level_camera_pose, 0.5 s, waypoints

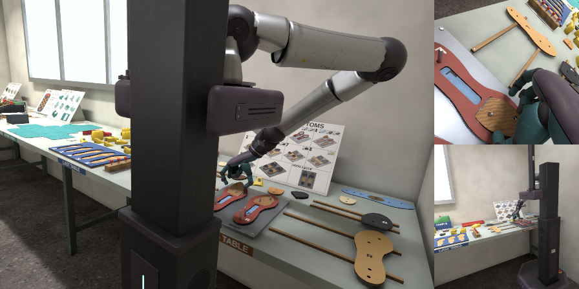R 91 337 821, 0 100 -6, -93 2 36, 39, tips 15 10 115, 15 84 116, 6 43 68, -10 42 59, -22 41 54. Base. Camera 378, 2 23 97, 100 -7 0
R523584455500600494407502536039t500500500i500500500m500500500r500500500l500500500 B500500500

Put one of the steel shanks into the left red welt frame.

R523579455500600494407502536039m500500505r500498506l501499505
